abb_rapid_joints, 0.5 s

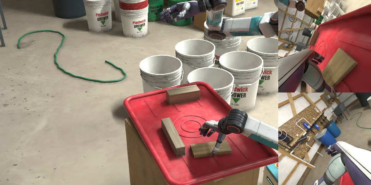R joints 69 52 -20 131 30 -95 138, 600 -267 1075, 87 45 -19, 41 -89 -20, 93, tips 15 -10 122, 21 103 119, 4 105 123, -13 105 119, -28 101 98. L joints 38 33 -23 105 71 -78 -72, 553 126 654, 37 -8 -92, 12 99 -4, 93, tips 15 7 122, 21 -101 120, 4 -102 123, -13 -103 119, -28 -99 100. Torso joints 197. Camera 1093 1359 1716, -17 -84 -52, -97 23 -5
T_ROB_R: MoveAbsJ [69.4,52.1,-20.5,130.8,29.9,-95.3,138.2], vmax, fine, tool0;
T_ROB_R: g_MoveTo 93.1;
T_ROB_R: Set_thumb [14.8,-9.7,122.0];
T_ROB_R: Set_index [21.3,103.4,119.1];
T_ROB_R: Set_middle [3.9,105.1,122.9];
T_ROB_R: Set_ring [-12.6,105.4,119.5];
T_ROB_R: Set_little [-28.4,101.5,98.4];
T_ROB_L: MoveAbsJ [37.6,33.4,-23.1,104.6,70.7,-77.5,-72.4], vmax, fine, tool0;
T_ROB_L: g_MoveTo 93.1;
T_ROB_L: Set_thumb [15.1,6.7,121.9];
T_ROB_L: Set_index [21.3,-101.3,119.8];
T_ROB_L: Set_middle [4.2,-102.3,122.6];
T_ROB_L: Set_ring [-12.7,-102.6,119.3];
T_ROB_L: Set_little [-28.0,-99.4,99.6];
Set_torso [197.5];

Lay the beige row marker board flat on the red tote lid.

T_ROB_L: MoveAbsJ [36.0,32.9,-23.8,103.2,69.5,-75.3,-73.8], vmax, fine, tool0;
T_ROB_L: g_MoveTo 92.8;
T_ROB_L: Set_thumb [15.1,7.0,121.8];
T_ROB_L: Set_index [21.2,-101.4,119.6];
T_ROB_L: Set_middle [4.2,-102.5,122.6];
T_ROB_L: Set_ring [-12.7,-102.5,119.3];
T_ROB_L: Set_little [-27.9,-98.7,99.7];
